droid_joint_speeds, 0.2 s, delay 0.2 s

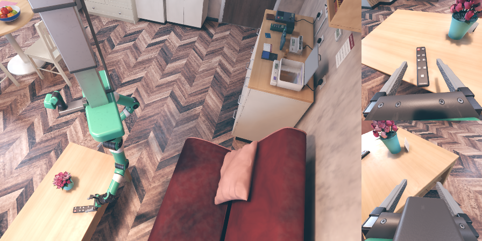R joints -12 -50 115 1 -12 11, 178 -161 562, 78 17 -60, 8 -98 -17, 80. L joints 53 -4 88 -128 70 -81, 334 339 551, 76 -23 -61, -28 -96 0, 80. Torso joints 62. Base. Camera -133 997 2269, -22 -53 -82, -93 36 1

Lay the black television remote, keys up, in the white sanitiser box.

[0.01, 0.00, 0.00, 0.02, 0.00, -0.02, 0.00, -0.28, 0.31, -0.95, 0.25, -0.61, -0.42, 0.00, 0.000, 0.000, 0.000, 0.00]
